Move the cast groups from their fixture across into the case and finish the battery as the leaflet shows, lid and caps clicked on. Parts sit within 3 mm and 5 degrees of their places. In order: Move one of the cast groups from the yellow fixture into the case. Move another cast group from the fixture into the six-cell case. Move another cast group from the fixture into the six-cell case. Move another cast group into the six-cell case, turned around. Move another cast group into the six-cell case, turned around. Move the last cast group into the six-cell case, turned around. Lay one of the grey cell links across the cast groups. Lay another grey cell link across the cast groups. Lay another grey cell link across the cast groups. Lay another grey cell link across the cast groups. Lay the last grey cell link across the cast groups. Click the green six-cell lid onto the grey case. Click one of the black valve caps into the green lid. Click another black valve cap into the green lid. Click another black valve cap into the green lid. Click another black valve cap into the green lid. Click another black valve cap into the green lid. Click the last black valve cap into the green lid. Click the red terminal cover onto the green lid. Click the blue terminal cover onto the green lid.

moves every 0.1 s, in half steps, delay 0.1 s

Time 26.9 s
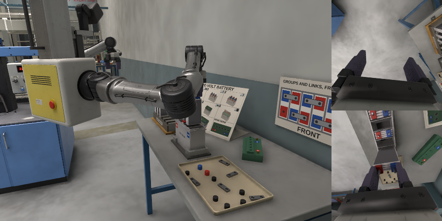C516 R534551489499600503595500532045e513536415 L408530643500600500584500446094e336519628

R500520500
R502536499
R502554499
R500578500e485514483
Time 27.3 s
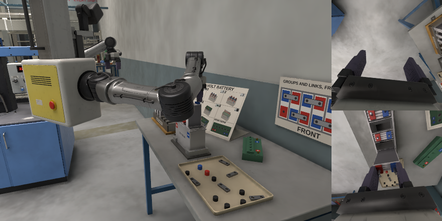C516 R534558489499600504595500532045e512537414 L408529643500600500584500446094e336519628

R500592500e486516485
R500582500
R502564499
R502540499
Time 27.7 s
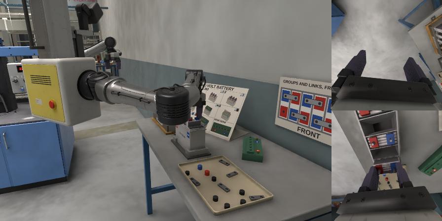C516 R534577489499600504595500532045e509540410 L408529643500600500584500446094e336518628

R502524499
R502508499
hold
R500496500
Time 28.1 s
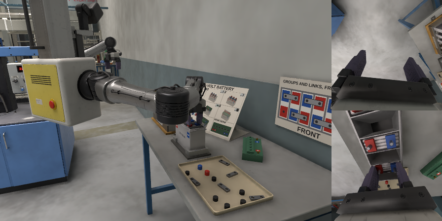C516 R534582489499600504595500532045e508539410 L408529643500600500584500446094e336518628

hold
R500502500501500502514
R500502500501500502513
R500502500500500500500
hold
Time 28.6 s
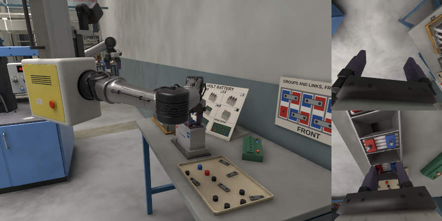C516 R534582489499600504595500532045e508539410 L408530643500600500584500446094e336518628

hold
hold
R500496500
R500484500
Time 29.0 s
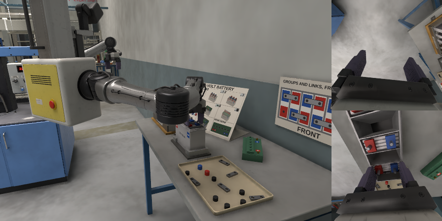C516 R534583489499600504595500532058e508539410 L408530643500600500584500446094e336518628

R499470503500500500504
R494462519
R487462540
R476476572
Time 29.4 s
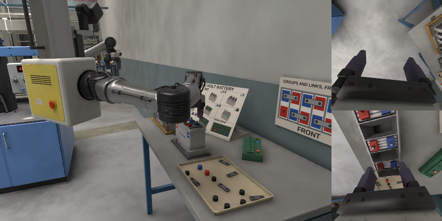C516 R533576491499600504595500532062e509539411 L408530642500600500584500446094e336518628

R467492599
R461498614497500499500
R461500615
R461500615
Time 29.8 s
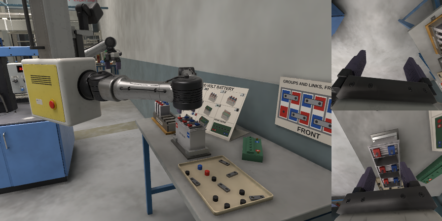C516 R526574513499600503595500532062e521533427 L408529643500600500584500446094e336518628

R460500616500500500500
R460498616e532472627
R460500616500500500500e523470627
R461498614
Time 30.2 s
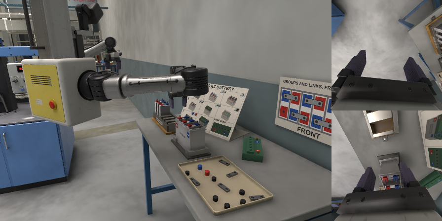C516 R516574541499600502595500532062e532526460 L408530643500600500584500446094e336518628

R461500614499500498500
R460500616
R461500618500498500500
R461500615e477490623
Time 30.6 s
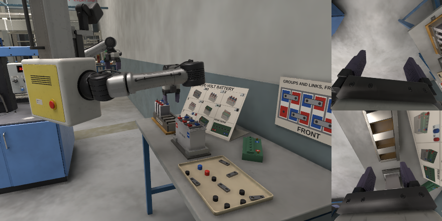C516 R509574563500600501595500532062e532524481 L408529643500600500584500446094e336518628

R461500614500500500500e469490618
R466500602e465490605
R471502586499500498500e466494584
R482510554e478508554
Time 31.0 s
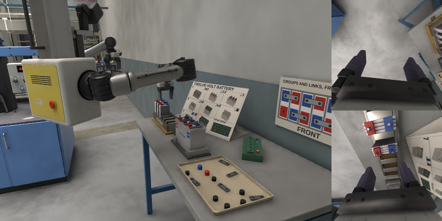C516 R500575588500600500595500532062e524522511 L408530643500600500584500446094e336519628

R493518526e490512525
R501516506e498506505
hold
hold
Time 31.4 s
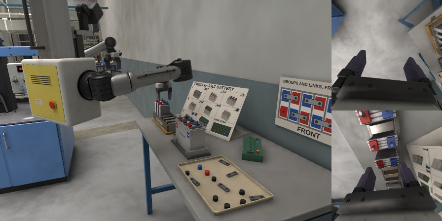C516 R499577592500600500595500532062e523523514 L408530642500600500584500446094e336518628

hold
hold
R501510502
R501522502
R500526500
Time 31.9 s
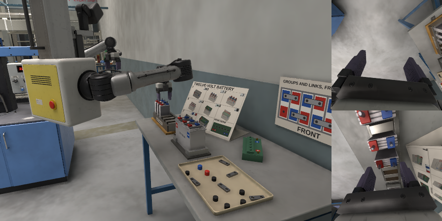C516 R499579592500600500595500532062e523525514 L408529643500600500584500446094e336518628

R500524500501500502474
R500516500
hold
hold
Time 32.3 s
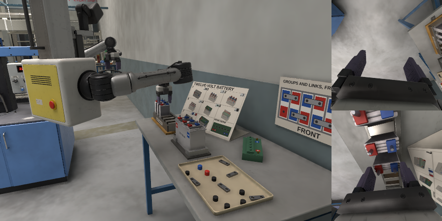C516 R499583592500600500595500532062e523527514 L408529643500600500584500446094e336518628

hold
hold
hold
hold
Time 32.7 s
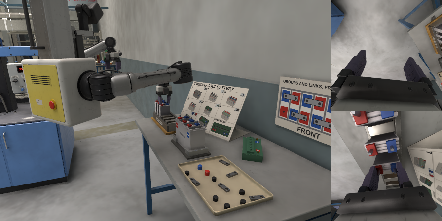C516 R499583592500600500595500532045e523527514 L408529643500600500584500446094e336518628

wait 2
R502498499
R502488499
R500472500
R501442502
R502416504
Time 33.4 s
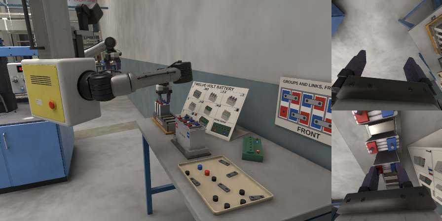C516 R499578592499600500595501532045e523524514 L408530642500600500584500446094e336518628

R504388503500502500500e494446496
R504376498499506498500e490434494
R504382487501516497500e495442485
R509402473500530500500e500452473
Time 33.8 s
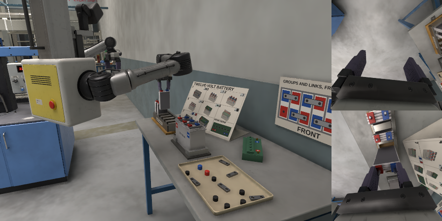C516 R500554591500600500596500527045e522513512 L408529643500600500584500446094e336518628

R517428454500550500500
R523454439500566500500
R527478428500580500500
R527490424500586500500e522492422
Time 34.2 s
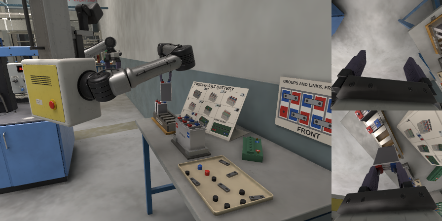C516 R503544580500600500599500489045e524508504 L408529642500600500584500446094e336518628

R529496419500590500500e521496416
R529496419500590500500e518502415
R530496420500590500500e514504415
R528494421500590500500e510506417
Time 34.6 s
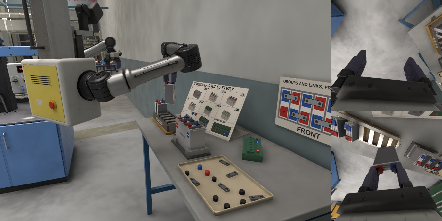C516 R509544563500600500571500429045e528508486 L408530642500600500584500446094e336518628

R529494419500590500500e507510416
R529496419500588500500e504514418
R530496420500590500500e500518415
R530496420500590500500e497522419
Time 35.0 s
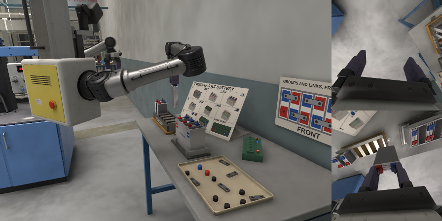C516 R516544543500600500502500400045e530511464 L408530643500600500584500446094e336518628

R530494420500590500500e494524420
R530494420500590500500
R528496421500588500500
R526494422502586499500
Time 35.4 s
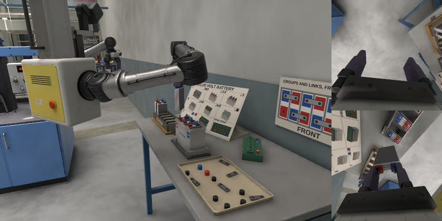C516 R521544527500600500446500416045e528516451 L408530643500600500584500446094e336518628

R525494429502578499500
R523496439500568500500
R516506456498550501500
R512518470500534500500
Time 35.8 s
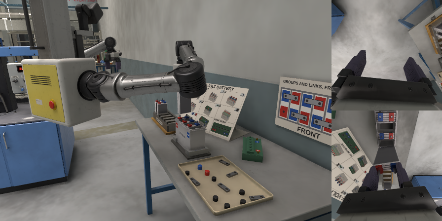C516 R526545512500600500408500460045e524526435 L408530642500600500584500446094e336518628

R506522486500518500500
R504520494
R502510499
R501500502500500500500
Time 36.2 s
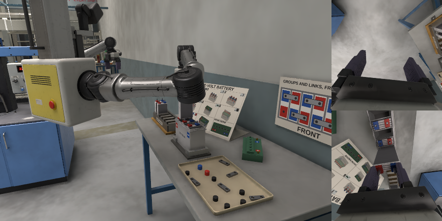C516 R527550510500600500405500467045e523529432 L408529643500600500584500446094e336518628

R501494502
hold
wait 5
R503498501
R503504501502502499500
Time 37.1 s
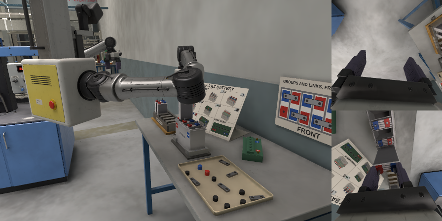C516 R527550510500600500405500468045e523528432 L408529643500600500584500446094e336518628

R502512499
R502522499501500502500
R502538499
R501554502
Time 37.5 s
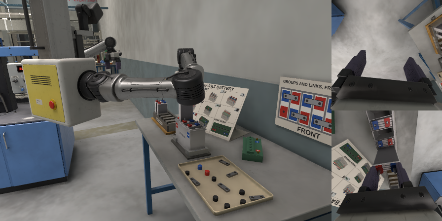C516 R527555510499600501405500468045e523530430 L408529643500600500584500446094e336518628

R500578500
R500592500
R502584499500500500500
R502564499
